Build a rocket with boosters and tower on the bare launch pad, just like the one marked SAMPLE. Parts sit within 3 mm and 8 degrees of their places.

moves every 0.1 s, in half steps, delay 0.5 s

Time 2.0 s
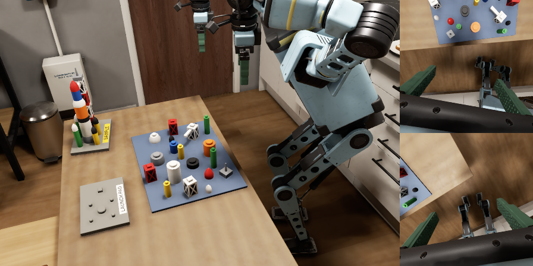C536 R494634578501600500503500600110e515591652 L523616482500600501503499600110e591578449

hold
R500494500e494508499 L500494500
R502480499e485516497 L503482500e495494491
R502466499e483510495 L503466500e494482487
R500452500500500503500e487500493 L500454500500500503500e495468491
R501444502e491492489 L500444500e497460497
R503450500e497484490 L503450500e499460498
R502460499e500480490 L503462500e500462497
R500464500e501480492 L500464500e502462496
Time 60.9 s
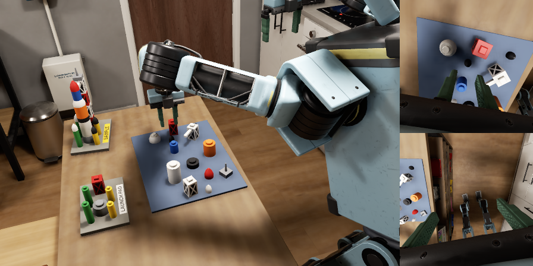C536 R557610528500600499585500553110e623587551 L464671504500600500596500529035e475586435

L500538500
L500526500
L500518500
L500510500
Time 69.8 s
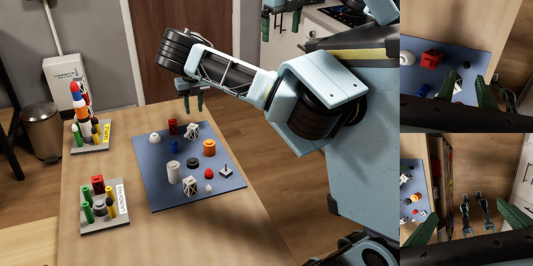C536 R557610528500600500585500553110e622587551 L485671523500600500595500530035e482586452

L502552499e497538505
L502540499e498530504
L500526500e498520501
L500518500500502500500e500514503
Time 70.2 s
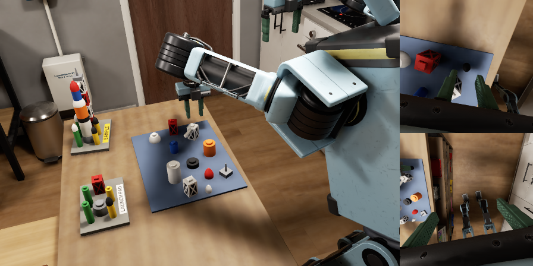C536 R557610528500600499585500553110e622588551 L485679523500600500596500530035e482591453

L500510500
hold
hold
L500500500500500500465
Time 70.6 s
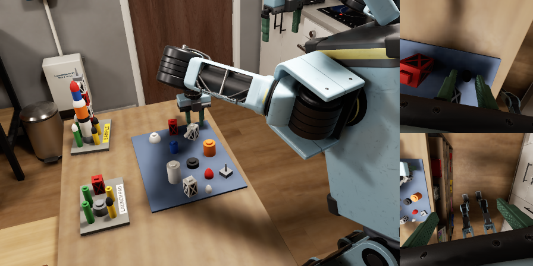C536 R557610528500600500585500553110e622587551 L485688522500600500595500530035e481598454

hold
hold
hold
L500496500
L500478500
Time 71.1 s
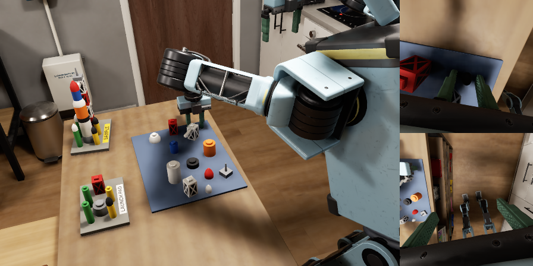C536 R557610528500600500585500553110e622587551 L485689522500600500596500529034e481599455

L500456500
L495430494
L486414480
L469422456
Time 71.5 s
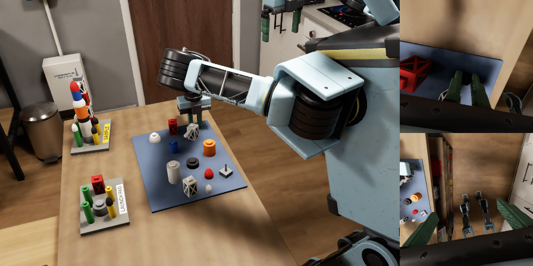C536 R557610528500600499585500553110e622588551 L485689523500600500596500529018e481599454

L455444431
L443466417
L439478413e474502408
L440486410
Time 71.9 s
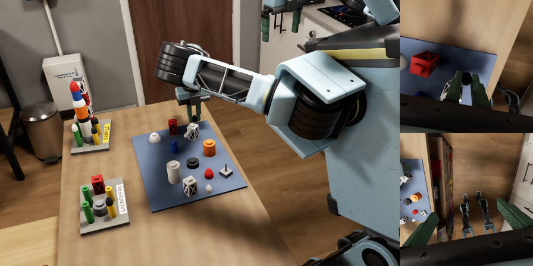C536 R557610529500600499585500553110e622587551 L483674521500600500596500529018e480591449

L440490410
L438492411497498500500
L440494410
L438494408
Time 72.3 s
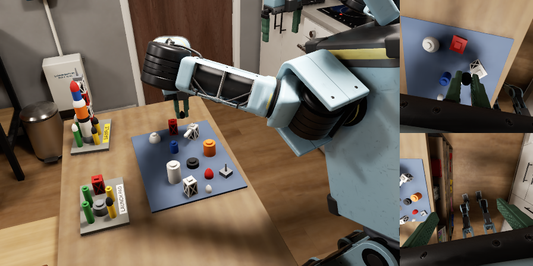C536 R556610528500600499585500553110e622588551 L472665504500600501596500529018e474587430

L438494411
L438494411
L440494410
L440494410
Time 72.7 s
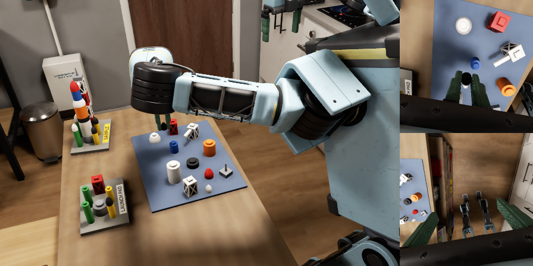C536 R557610528500600499585500553110e622588551 L458663484500600500596500529018e472589411

L440494410
L438498411
L439504413
L447516422
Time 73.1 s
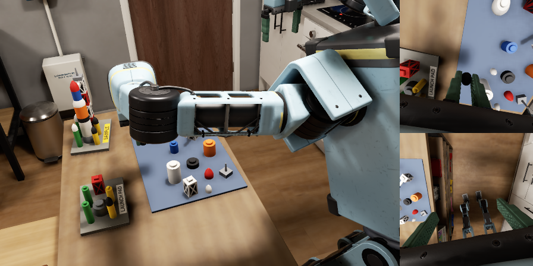C536 R557610528500600499585500553110e622588551 L445662464500600500596500529018e473594394

L458526439
L475530463
L491528486
L497516497
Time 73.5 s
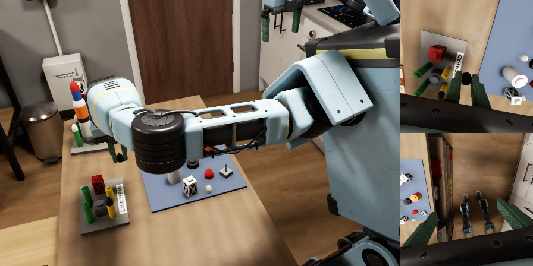C536 R557610528500600499585500553110e622588551 L431662444500600501596499529018e476601382

hold
L500502500
hold
L501502502
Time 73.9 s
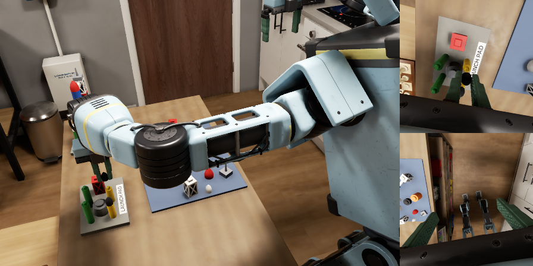C536 R556610528500600499585500553110e622588551 L425668435500600500596500529018e477604379

L503510503
L505520503
L503520503
L501516502
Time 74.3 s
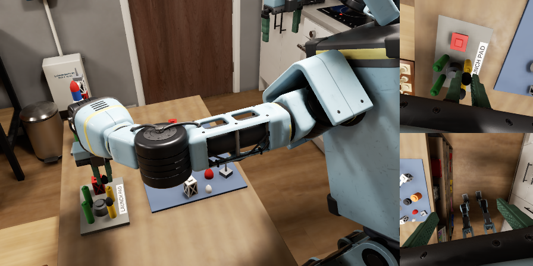C536 R557610528500600500585500553110e622588551 L425669435500600500596500529018e477604380

L500512500
L500512500
L500510500
L500508500
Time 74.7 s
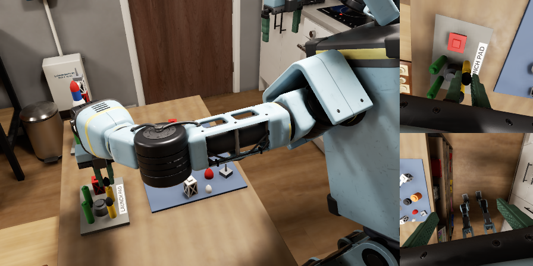C536 R557610528500600500585500553110e622588551 L426672436500600500596500529018e477604380

L500508500
L500508500
hold
hold
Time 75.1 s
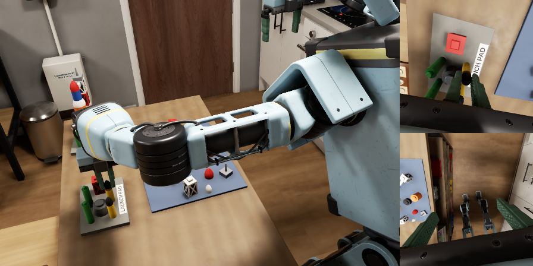C536 R557610528500600500585500553110e622588551 L426675436500600500596500529018e477604381

L500500500
hold
hold
hold
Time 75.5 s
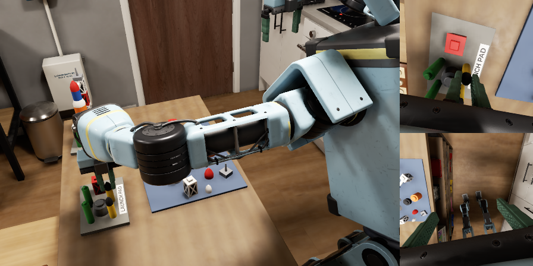C536 R557610528500600499585500553110e622587551 L426676436500600500596500529018e477604381

L500500500500500500511
hold
hold
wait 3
L500478500
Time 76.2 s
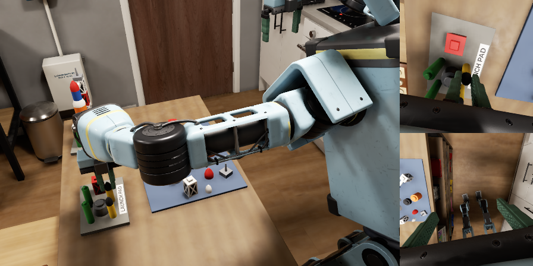C536 R557610528500600499585500553110e622588551 L426676436500600500596500529029e477604381

L501456504500504500500
L510450522500514500500
L522460539499524498500
L530476553499532498500
L538494559500536500506
L547504555500538500500
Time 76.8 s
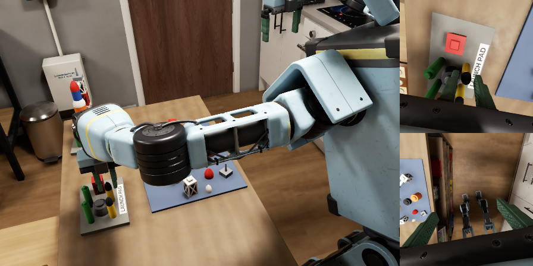C536 R556610528500600499585500553110e622587551 L426672436500600501596500529029e477604380

L553506547500538500500
L560506542500538500500
L563504539500536500500
L562504538502536499500
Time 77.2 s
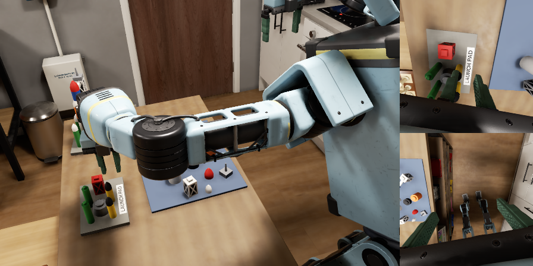C536 R557610528500600500585500553110e622588551 L431665445500600500600500509030e476599384

L563504536500536497500
L566506534500536497500
L565504532500538500500e494494518
L564504531500538500500e495496519
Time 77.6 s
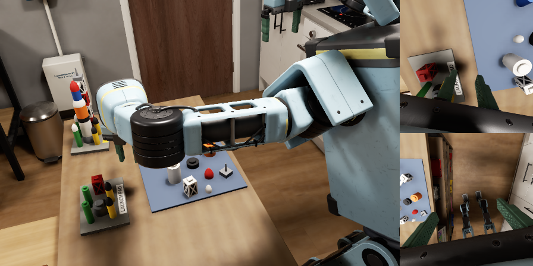C536 R557610528500600500585500553110e622588551 L443666455499600500598501480035e475597387

L562504529500534497500
L553504527500528497500
L539502520500520500500
L522502508500510500500
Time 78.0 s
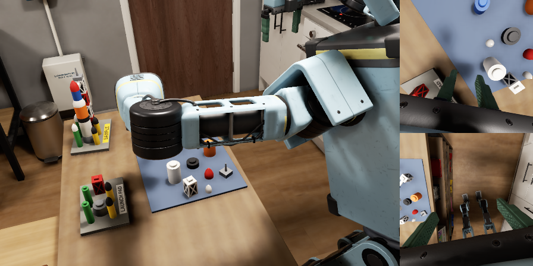C536 R557610528500600500585500553110e622587551 L458667463500600500589500454035e474595391

hold
hold
hold
L495522504
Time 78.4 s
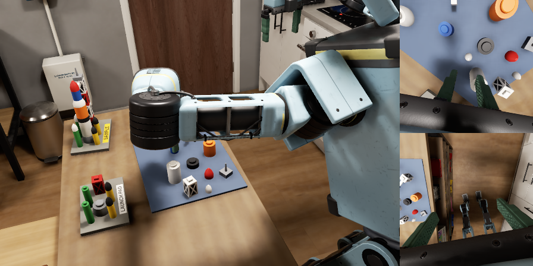C536 R557610528500600500585500553110e622588551 L470668469500600500575500434035e473593396

L492546506
L494564505
L497568503
L500558500
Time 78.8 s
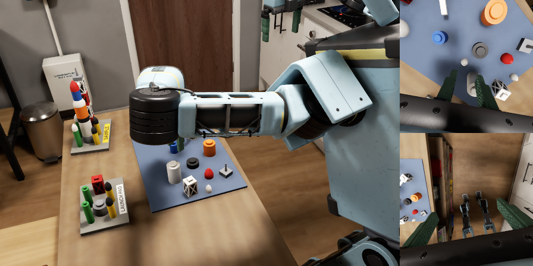C536 R556610528500600500585500553110e622588551 L472668470500600500573500432035e473593396

L500544497
L500530497
L500520500500502500500
L498510501
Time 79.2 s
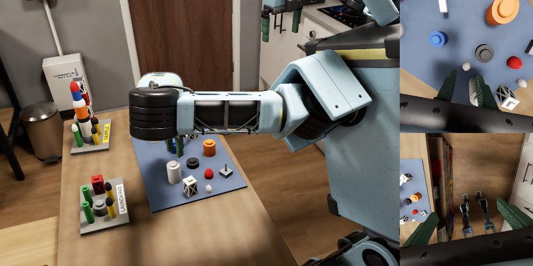C536 R557610528500600500585500553110e622588551 L471679471500600499573500432035e472594401

hold
L500500500
hold
L502500499500500500465
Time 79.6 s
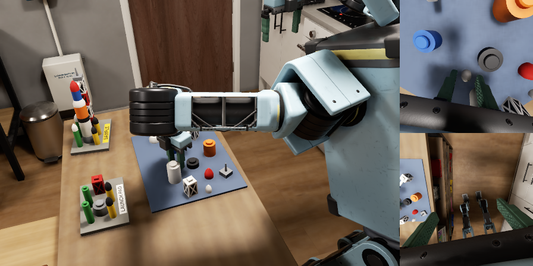C536 R557610528500600500585500553110e622588551 L471688471500600500573500432035e471596404

hold
L500500500
hold
L498496501
L500478500
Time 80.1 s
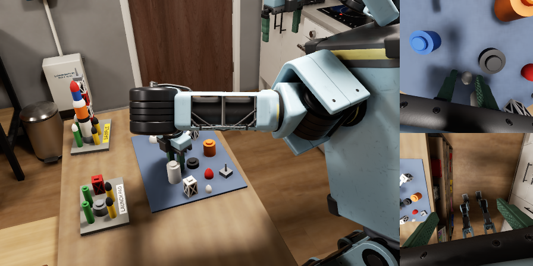C536 R557610528500600500585500553110e622588551 L470689471500600500573500431032e471596404

L500456500e504498476
L497428497
L491412486500498500500
L480418462
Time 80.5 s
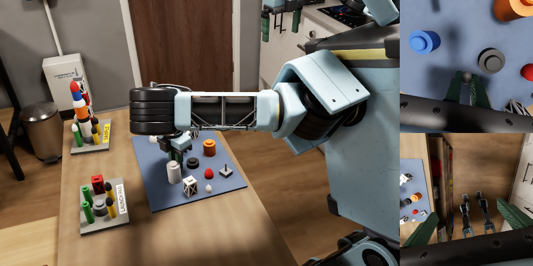C536 R557610528500600499585500553110e622588551 L470689471500600499573500431018e471596404

L465434435
L453458420
L444474412
L437484412
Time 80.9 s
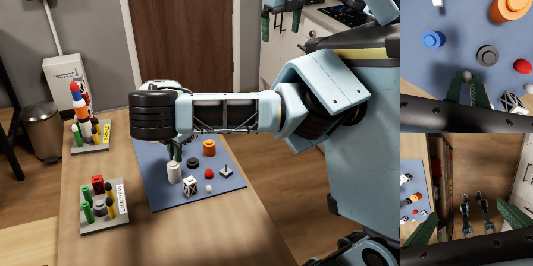C536 R557610528500600499585500553110e622587551 L470677470500600500573500431018e473594397

L430486417
L421486422497500500500
L416484429
L415486433
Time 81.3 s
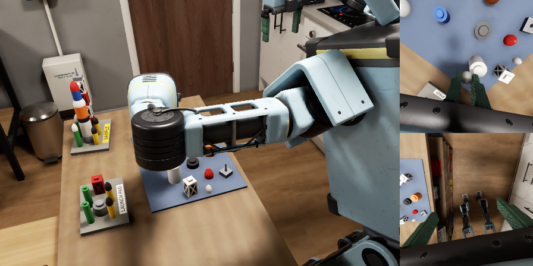C536 R557610528500600499585500553110e622587551 L462664456500600501573501432018e478604378

L410486434
L409490435
L411494438
L422508445497500503500
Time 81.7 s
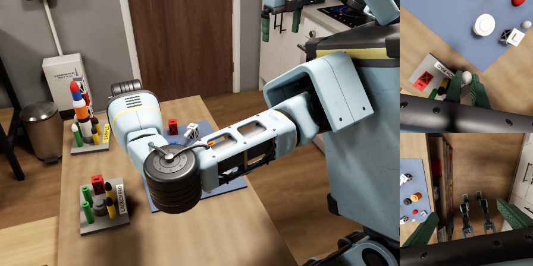C536 R557610528500600499585500553110e623587551 L446660438501600501573500432018e482613370

L435518455
L460528473
L483530488
L495518497
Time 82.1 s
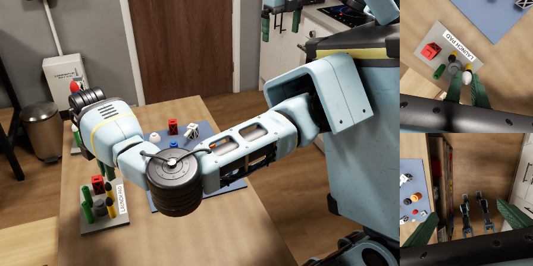C536 R557610528500600500585500553110e623587551 L427658424501600501573500432018e481611372

hold
hold
L500512503
L499524506
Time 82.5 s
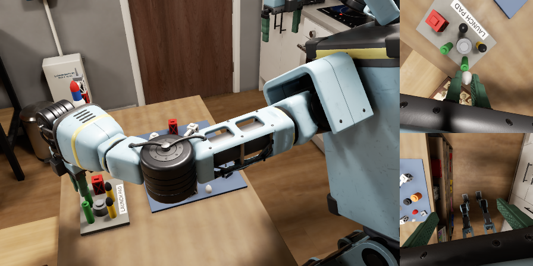C536 R556610528500600500585500553110e622587551 L415662417500600500573500432018e480607375

L500524503
L500516500
L500512500
L500510500
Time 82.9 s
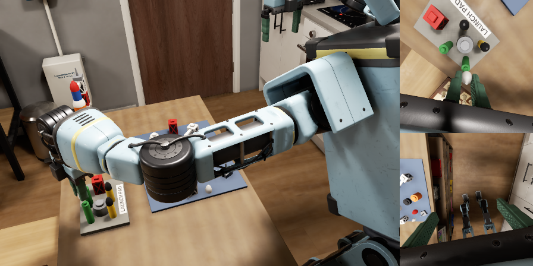C536 R557610528500600500585500553110e622587551 L415664416500600500573500432018e480607375

L500510500
L500510500
L500508500
L500506500
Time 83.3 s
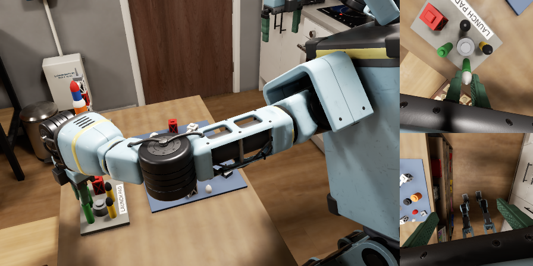C536 R556610528500600500585500553110e622587551 L415669417500600500573500432018e479607375

L500504500
hold
hold
L500504500500500500511
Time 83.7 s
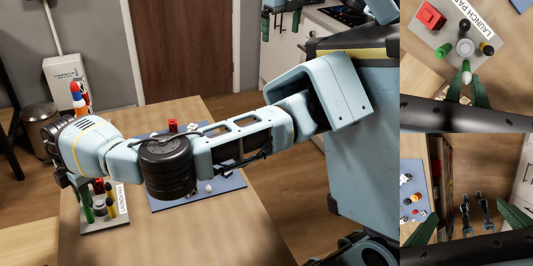C536 R557610528500600499585500553110e622587551 L415671417500600500573500432018e479607376

hold
hold
hold
hold
hold
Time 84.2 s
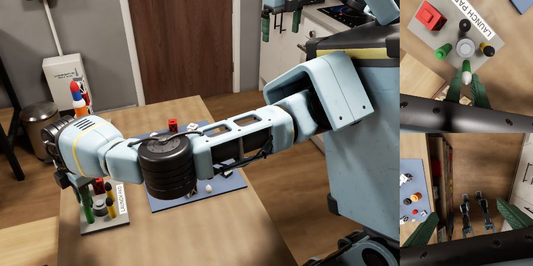C536 R557610528500600499585500553110e622587551 L415671417500600500573500432020e479607376

L499480498
L503456500
L522442511
L544442516
L569464521e519534469
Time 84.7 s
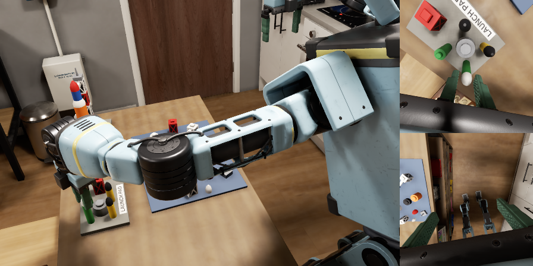C536 R557610528500600499585500553110e622587551 L415671417500600500573500432029e479607376

L588490529e525534464
L596508530500500497500e524538470
L596514533500500497506e522538477
L596518533e520532481
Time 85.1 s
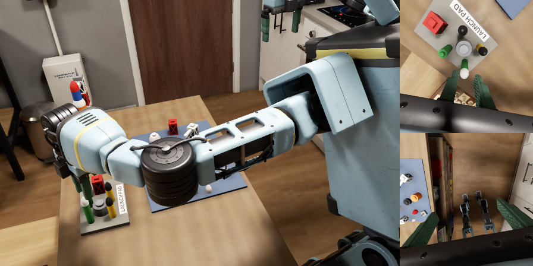C536 R557610528500600499585500553110e622587551 L420660419500600500573500432029e481611372

L598520531502500499500e520526481
L596522530
L596522530
L598520531
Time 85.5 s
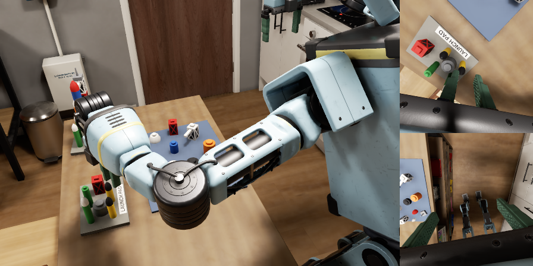C536 R557610528500600500585500553110e622587551 L440660425499600500573500432029e486619366

L598520531
L598522531
L596522530
L590518528
